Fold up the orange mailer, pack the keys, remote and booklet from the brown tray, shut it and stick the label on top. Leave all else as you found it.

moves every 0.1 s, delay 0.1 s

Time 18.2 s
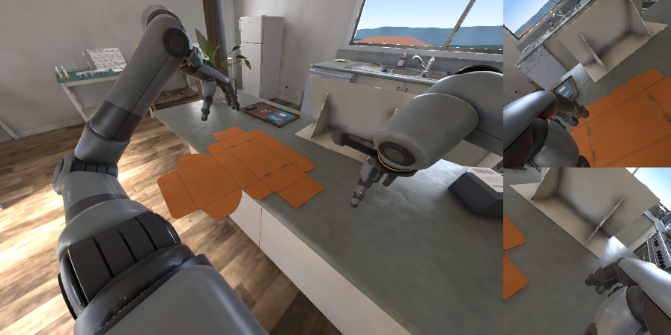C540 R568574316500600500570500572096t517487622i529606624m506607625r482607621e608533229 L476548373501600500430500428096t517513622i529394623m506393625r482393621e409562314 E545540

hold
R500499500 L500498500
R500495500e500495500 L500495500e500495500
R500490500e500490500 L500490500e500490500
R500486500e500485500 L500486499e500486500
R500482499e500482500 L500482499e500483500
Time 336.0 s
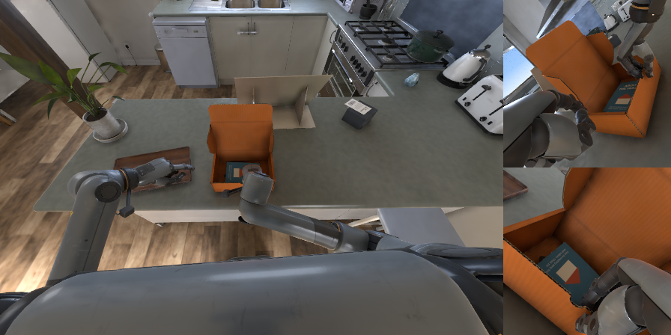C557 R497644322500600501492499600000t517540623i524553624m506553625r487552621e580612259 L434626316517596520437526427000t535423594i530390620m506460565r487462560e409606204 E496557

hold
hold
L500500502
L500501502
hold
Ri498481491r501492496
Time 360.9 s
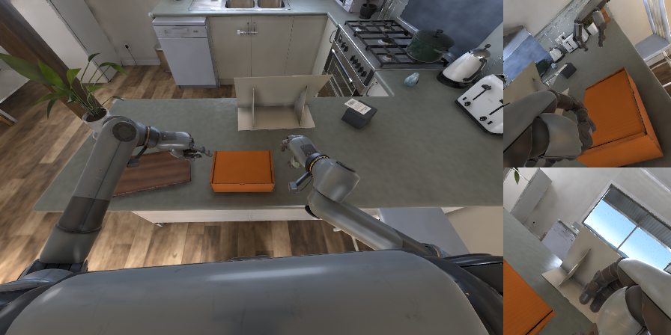C557 R531612333488591541476458587035t516521623i526572625m506573624r485573621e611594235 L446620334516598506408517465000t535423594i530390621m506460565r487462560e397602243 E496557

hold
hold
Lt500507508m500501504r500500501
Lt497528524i500502501m500499523r501503514
Lt491557531i500503502m500473552r500490545
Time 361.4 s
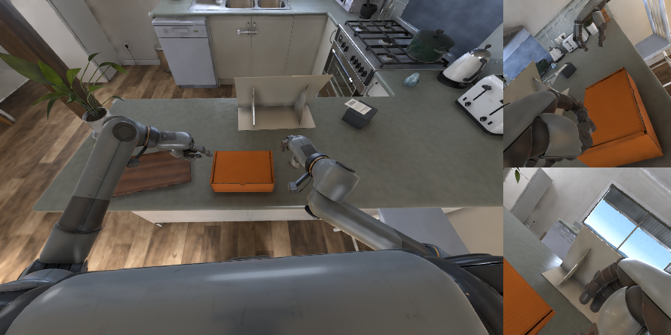C557 R531612333489591541475458587035t516521623i526572625m506573624r485573621e611594235 L446620334516598506408517465000t535424596i530390621m506460566r487462560e398602243 E496557

Lt484578520i500504502m500440553r497453560
Lt485562507m500442535r495436547
Lt489540497m500461510r495440518
Lt495517496m500480500
Lr499486497
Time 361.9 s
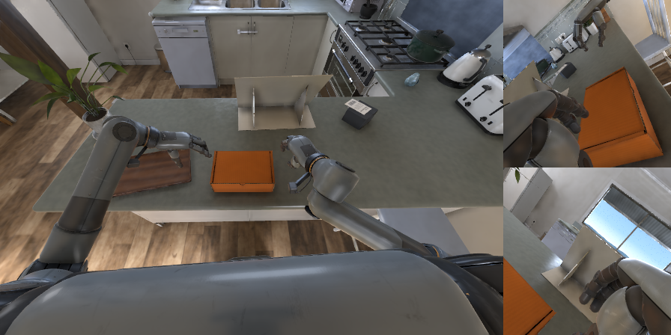C557 R531613333489591541475458587035t516521623i526572625m506573624r485573621e611594235 L446620334516598506408517465091t519506624i529394623m506404625r483407624e398602243 E496557

hold
hold
L490502498499492500500t500497501i499508502m500503500r500502500
L481503496498484500500t500491502i499514502m500509500r501508500
L477504494498482501500t500488502i498516501m500512500r501512500
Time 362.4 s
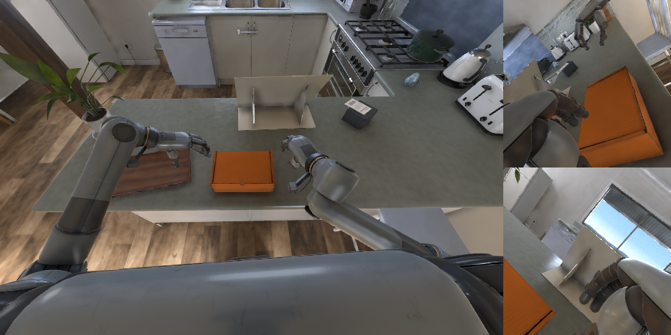C557 R531613333489591541475458587035t516521623i526572625m506573624r485573621e611594235 L444620334516599507410517460096t517513622i529396624m506394625r482394621e398602241 E496557

L477504495499482501500t500489501i499512500m500512500r501511500
L477504496499482501500t500489500i499511500m500512500r501512500
L477504496499481501500t500490500i499512500m500512500r501512500
L478504496498481501500t499490500i499512500m500512500r501512500
L478504496498482501500t499490500i499506500m500512500r501512500
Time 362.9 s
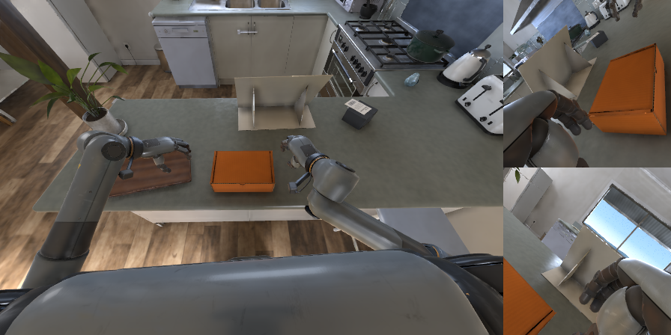C557 R531613333489591541475458587035t516521623i526572625m506573624r485573621e611594235 L431622332512599509429515431064t517495624i527418625m506412625r484412621e398603228 E496557

L477504496499482501500t500491500i500505500m500511500r501511500
L477504496499482501500t500491500i500503500m500505500r500505500e509505484
L477504495498482501500t500499500i500503500r500504500
L477504496498481501500t501486497i499510498m500505498
L478504496499481501500t500497500i500501500m500502500
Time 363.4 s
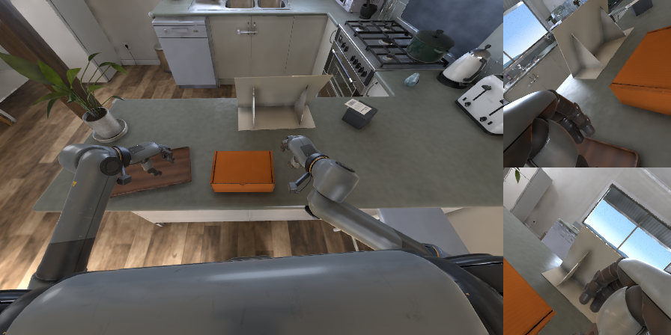C557 R531613333489591541475458587035t516521623i526572625m506573624r485573621e611594235 L419625329508599509457511410040t517483624i526427625m506425625r485425621e401605219 E496557

L478504496499482501500t501489498i500505499m500504499
L477504496498482501500t500503501i500495501m500499501
L477504496498482501500
L477505497499482502500t499505501
L477506497499482502500m500499500
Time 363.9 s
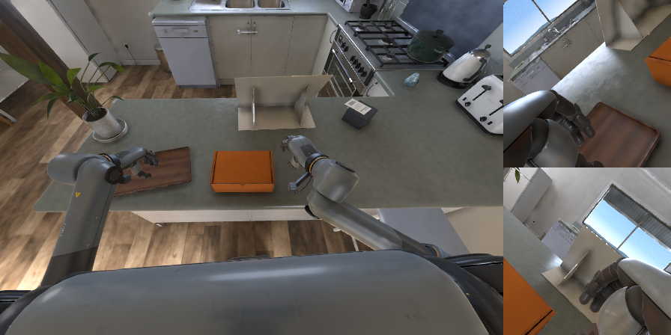C557 R531613333489591541475458587035t516521623i526572625m506573624r485573621e611594235 L406627327503600508491508401032t517477623i526429625m506428624r485427621e406607214 E496557

L478512496498482501500
L479519496498483501500
L485527498499488501500
L493531499500494501500
L497533500500497501500
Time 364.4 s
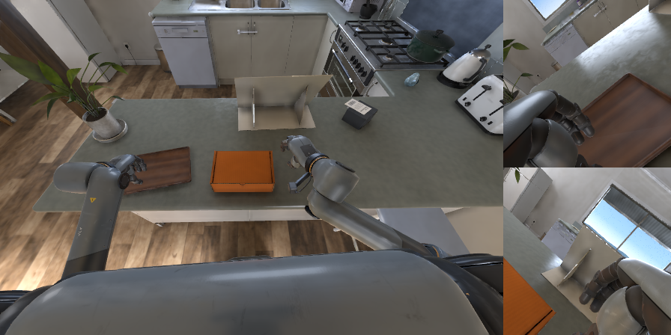C557 R531613333489591541475458587035t516521623i526572625m506573624r485573621e611594235 L395635325500600505521505402036t517479624i526427625m506427624r485427621e412610213 E496557

L499531500500499500500
L500519500
hold
hold
hold
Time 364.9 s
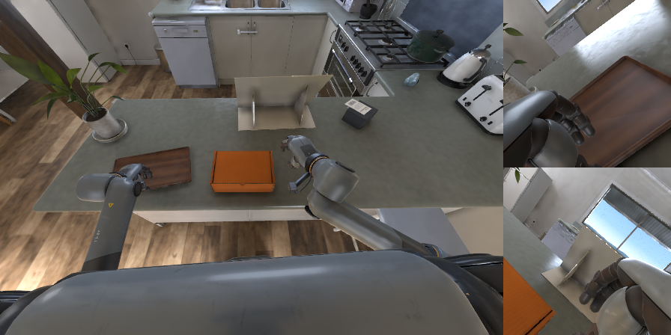C557 R531613333489591541475458587035t516521623i526572625m506573624r485573621e611594235 L394648324499600505523505403036t517480624i526427625m506427624r485427621e415611211 E496557

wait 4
L497505494
L495511490
L495514491
L497514494
L498513497
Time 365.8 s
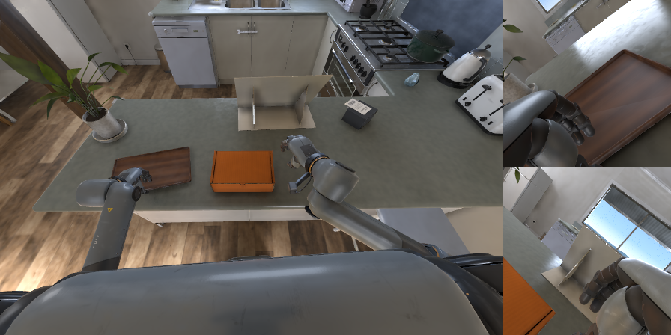C557 R531613333489591541475458587035t516521623i526572625m506573624r485573621e611594235 L392651321499600505523505403036t517480624i526427625m506427624r485427621e416611208 E496557

L500511499
L500507500
hold
hold
L501499500500501500500
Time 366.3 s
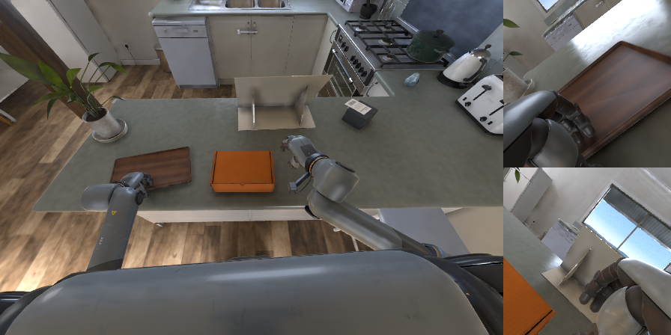C557 R531613333489591541475458587035t516521623i526572625m506573624r485573621e611594235 L392656321499600505523505403036t517480624i526427625m506427624r485427621e417611208 E496557

hold
L500500500500500500500
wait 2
Lt500494500i499506500m500505500r500505500
hold
Lt500494500i499506500m500505500r500505500
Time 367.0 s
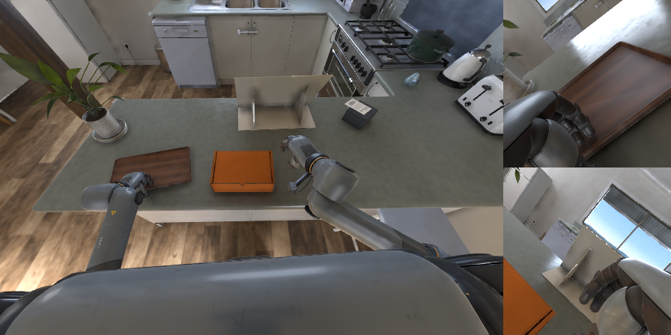C557 R531613333489591541475458587035t516521623i526572625m506573624r485573621e611594235 L392656321499600505523505403034t517479624i526428625m506428624r485427621e417611208 E496557

Lt500495500i499506500m500505500r500505500
Lt500496500i499506500m500505500r500505500
Lt500495500i499506500m500505500r500505500
Lt500495500i499506500m500505500r500506500
Lt500495500i499506500m500505500r500505500
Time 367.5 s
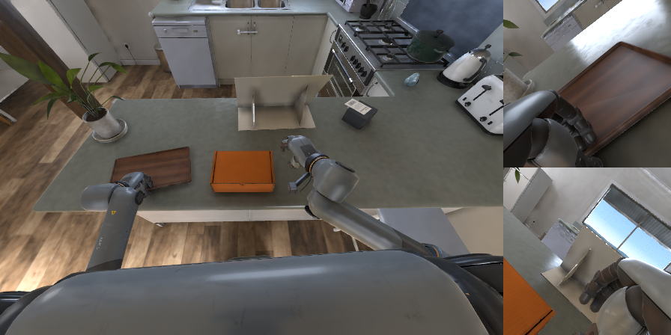C557 R531613333489591541475458587035t516521623i526572625m506573624r485573621e611594235 L392656321499600505523505403017t517470624i525438625m506436624r486436621e417611208 E496557

Lt500495500i500502500m500505500r501506500
Lt500495500i500501499m500505500r501506500
Lt500494500m500505500r501506500
Lt500494500m500501500r501506500
Lt500497500i500501500m500501500r500501499
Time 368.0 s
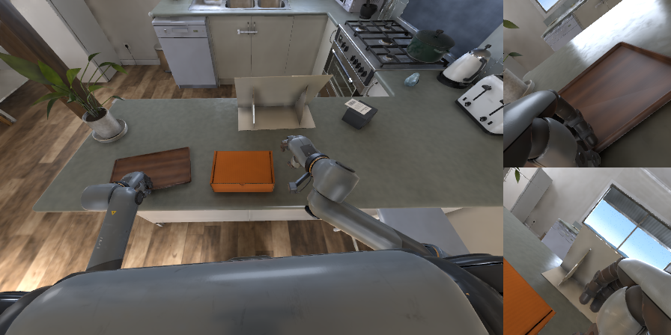C557 R531613333489591541475458587035t516521623i526572625m506573624r485573621e611594235 L392656321499600505523505403004t517463624i524442625m506443625r487444621e417611208 E496557

Lt501489496i499506498m500503498r500504498
Lt503479491i499512496m500507497r500505498
L500500500t504472486i499515494m500509495r500505498
Lt504474487
Lt504473487i499514494m500510496r500505498
hold
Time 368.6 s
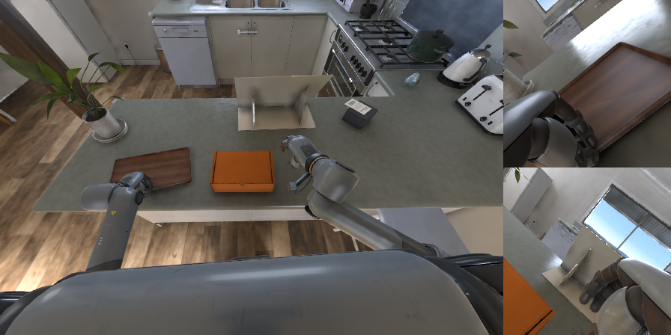C557 R531613333489591541475458587035t516521623i526572625m506573624r485573621e611594235 L392656321499600505522505403000t516460623i524444624m506444624r487446621e417611208 E496557

hold
hold
Lt504476489i499513495m500509495
R499500501 Lt504483492i499510496m500506497
Lt503488495i499507497m500504498
Lt503490496i500506498m500503499r500499501
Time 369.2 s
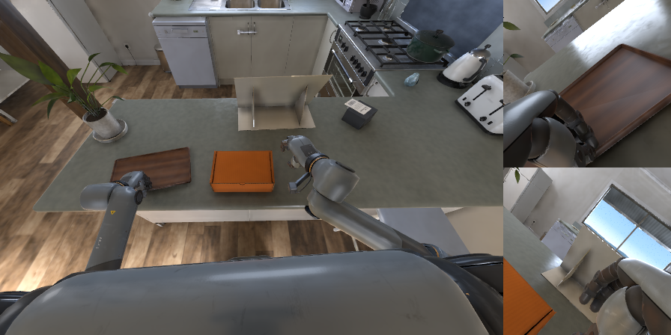C557 R531613333489591541475458587035t516521623i526572625m506573624r485573621e611594235 L392655321499600506523506403000t516454621i524447623m506447624r487450619e416611208 E496557

Lt502494498i500504499m500502499
Lt502499500i500501500m500501500r500498501
Lt502500500r500499500
Lt502499500
L500501499501500500500t501501500i500500499m500499499r500498500
L500495498505500501500t501509501i501494500m500493500r499491501
L500491498509500502500t500519502i501487501m500487501r499483501
L501490498511500502500t500520502i501485501m500485501r499487500
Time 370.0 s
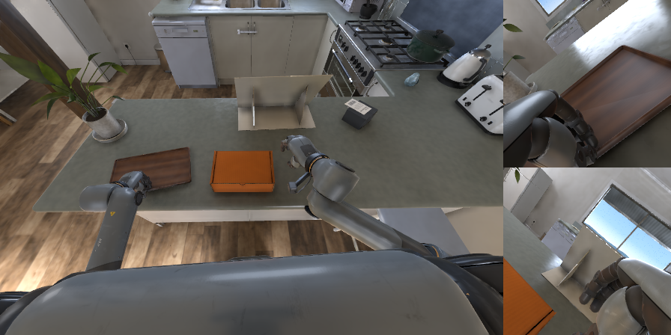C557 R531613333489591541475458587035t516521623i526572625m506573624r485573621e611594235 L392654320498600508523509403000t517457622i524444624m506444624r487446621e418611206 E496557

L500493497509500502500m500489500r499490500
L500497499t500507500r499494500
Lm500498500
hold
hold
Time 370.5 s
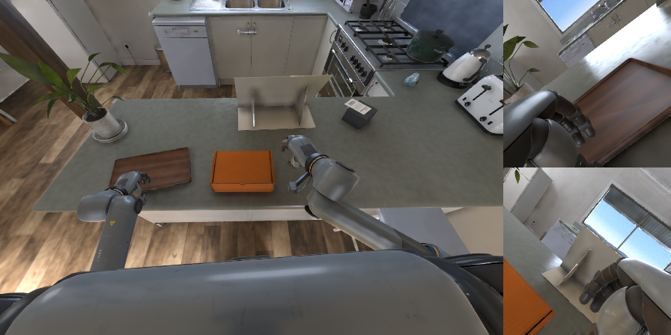C557 R531612333489591541475458587035t516521623i526572625m506573624r485573621e611594235 L392651320495598520522521405031t517477624i526429625m506429624r485429621e421610202 E496557

hold
hold
hold
hold
hold
hold
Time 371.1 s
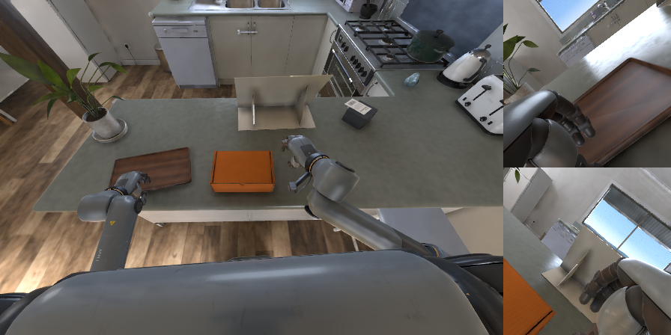C557 R531612333489591541475458587035t516521623i526572625m506573624r485573621e611594235 L392651320495598520522521405032t517477623i526429625m506429625r485429621e421610201 E496557

L500505499
L500510499
L500511499
L500510499
L500507499
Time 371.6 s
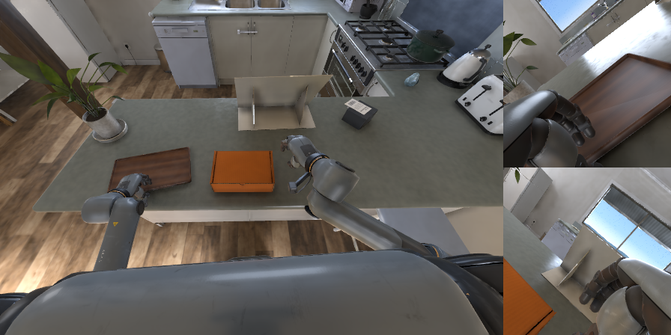C557 R531612333489591541475458587035t516521623i526572625m506573624r485573621e611594235 L392655320495598520522521405032t517477624i526429625m506429625r485429621e422611202 E496557

hold
hold
Lt500495500i500505500m500505500r500505500
L500500500
Lt500495500i500505500m500505500r500505500
Lt500496500i499505500m500505500r500505500
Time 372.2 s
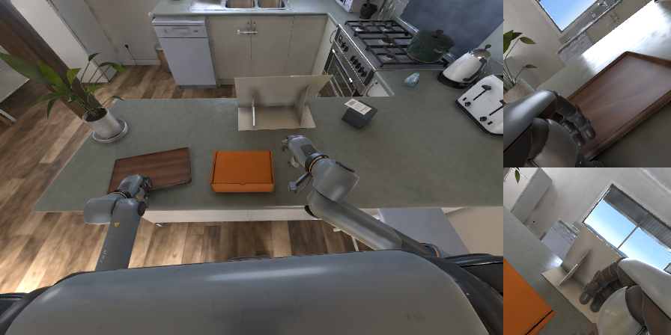C557 R531612333489591541475458587035t516521623i526572625m506573624r485573621e611594235 L392656320495598520522521405025t517474623i525433625m506432625r486432621e422611201 E496557

Lt500497500i500505500m500505500r500505500
Lt500497500i499505500m500505500r500505500
Lt500496500i499506500m500505500r500505500
Lt500496500i499506500m500505500r500505500
Lt500496500i499506500m500505500r500505500
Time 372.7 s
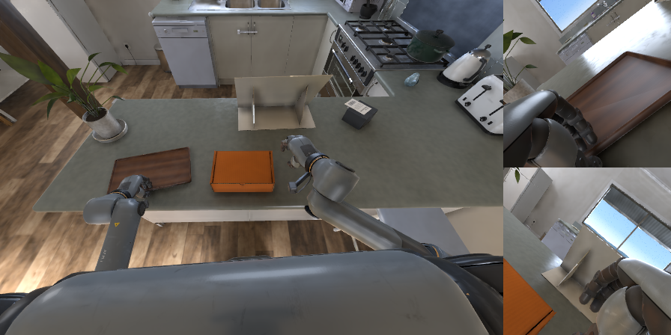C557 R531612333489591541475458587035t516521623i526572625m506573624r485573621e611594235 L392656320495598520522521405013t517469623i525440625m506440625r486439621e423611201 E496557

Lt500496500i500501500m500506500r500506500
L500500500t500496500m500506499r501506500
Lt500496500m500501499
Lt500499500i500501499m500501499r500503500
Lt501495498i500505498m500503499r500502499
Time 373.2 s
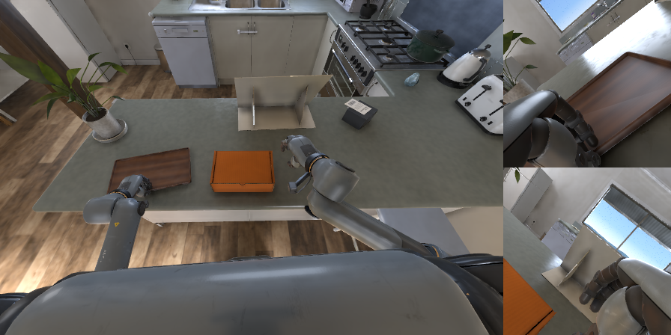C557 R531612333489591541475458587035t516521623i526572625m506573624r485573621e611594235 L392656320495598520522521405004t517464624i524443625m506445625r487447622e422611202 E496557

Lt501490496i499508497m500505498r500503499
Lt502486495i499509498m500506498
Li499507498r500503499
hold
Lt501488496
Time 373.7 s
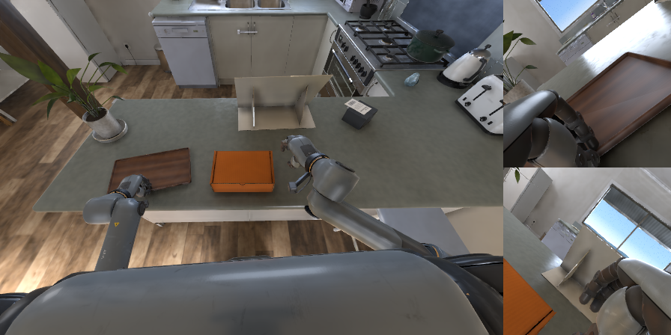C557 R531612333489591541475458587035t516521623i526572625m506573624r485573621e611594235 L392656320495598520522521405000t517462623i524447624m506446625r487449621e422611202 E496557

Lt501494498i500502499m500503498r500501500
Lt500497499i500501500m500503499
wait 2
L499498500498500499500t500498500m500501500
L499494501496501499500t500499500i500500499m500500499
L500494501t500501500i500499500m500499500r500499500
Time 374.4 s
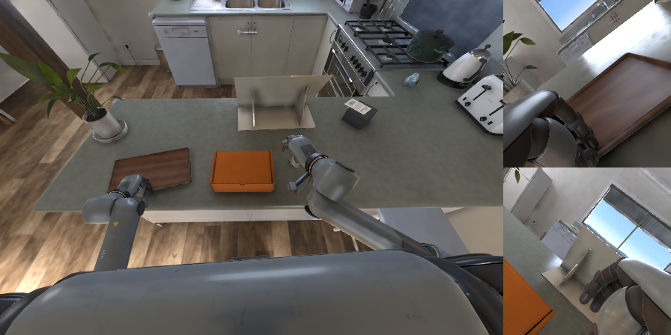C557 R531612333489591541475458587035t516521623i526572625m506573624r485573621e611594235 L392655320496598519522520405000t517461622i524448624m506447625r487450621e421610202 E496557

Lt500506500i501493500m500492500r499492500
Lt500512501i501488501m500487501r498483501
Lt500510501r499486500
hold
Li500497500
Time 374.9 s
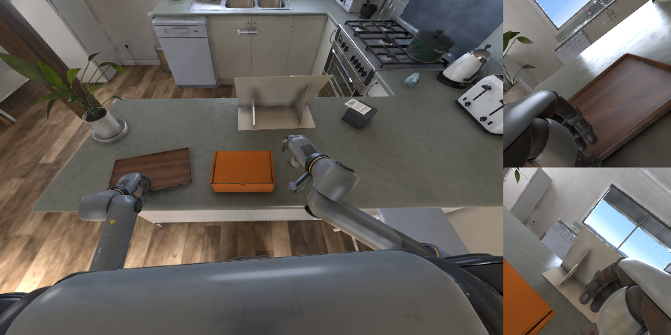C557 R531612333489591541475458587035t516521623i526572625m506573624r485573621e611594235 L392653320496598517521517404016t516470623i525437624m506437625r486436622e420610202 E496557

hold
hold
L500503500
L500507500
L500508500
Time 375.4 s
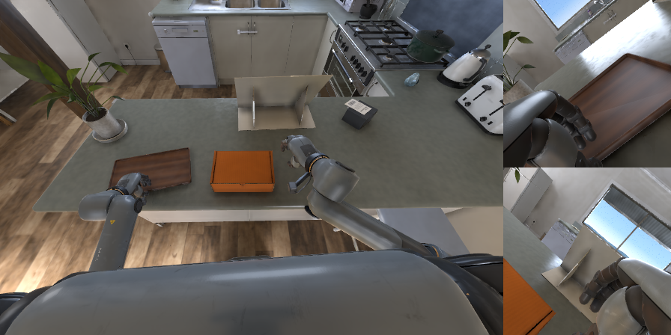C557 R531612333489591541475458587035t516521623i526572625m506573624r485573621e611594235 L392654320496598517521518404020t516472623i525435624m506435625r486434621e420610202 E496557

L500507500
L500504500
L500502500
hold
hold
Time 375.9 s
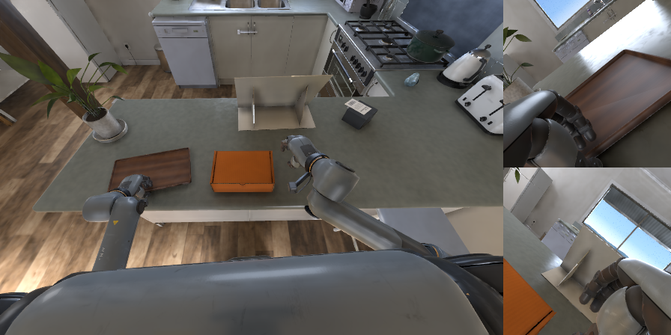C557 R531612333489591541475458587035t516521623i526572625m506573624r485573621e611594235 L392656320496598517521518404020t516471623i525435624m506435625r486434621e421610203 E496557

L500501500501499500500t501498500i500502500m500504499r500503500
Lt500495500i500504500m500506499r500505500
L500501500501500500500i500504500m500505500r500505500
Lt500498500i500502500m500500501
Lt501497499i500502499m500501500
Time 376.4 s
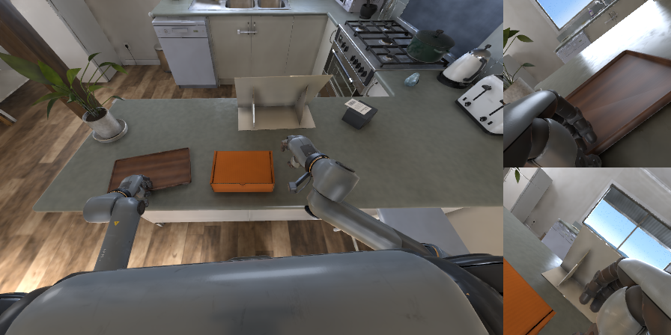C557 R531612333489591541475458587035t516521623i526572625m506573624r485573621e611594235 L392656320496598518522519404012t516467623i525438625m506440624r486439621e422611202 E496557

Lt501493498i500504499m500502499r500501500
Lt501491498i500505499m500503499
Lt501493498
Lt500495498i500503499m500502499r500505500
Li500503499
L501500502t500496499
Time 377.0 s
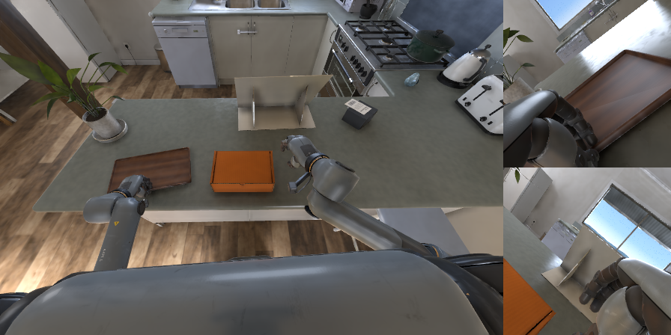C557 R531612333489591541475458587035t516521623i526572625m506573624r485573621e611594235 L392657320496598518522519404002t517461622i525442624m506442624r486441621e422611202 E496557

L504500514500501500500m500502500r500502499
L508499526500502500500r500502499
L509499532500502501500t501495499m500501500
L509500533501502501500t501496499
L510500532501503500500t500498500i500502500
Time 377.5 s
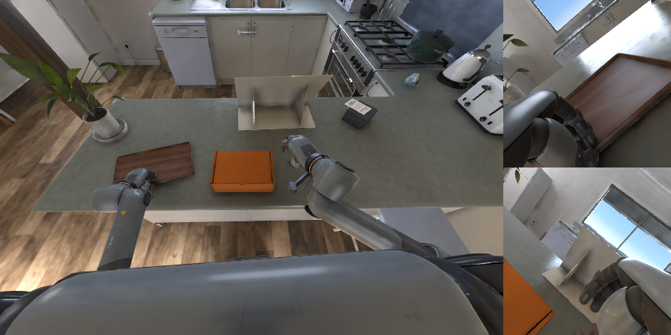C557 R531612333489591541475458587035t516521623i526572625m506573624r485573621e611594235 L394656329496598519520519404002t517461622i524442624m506443624r487445621e421613211 E496557

L510499531501503500500t500500501i500501500m500499500
L510499532501502500500t500501500i500501500
L510500532500502500500t500501500r500499500
L509500532500503500500t500501500i500499500
L509500533t500501500
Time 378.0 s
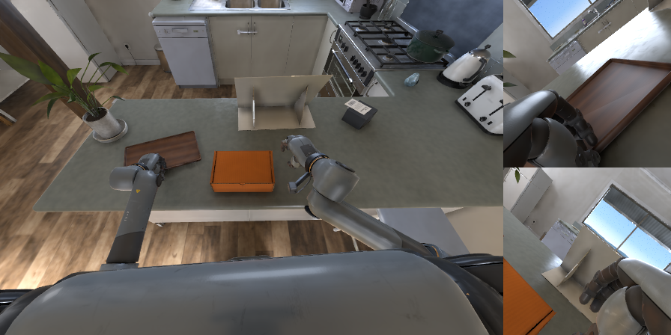C557 R531612333489591541475458587035t516521623i526572625m506573624r485573621e611594235 L400656347497598520515520403004t517463623i525442624m506442624r487445620e420616227 E496557

L509499532501502500500
L508499530501502500500t500501500r500499500
L505499518
L502500506t500498500i500501500
Lt500497500i500502500
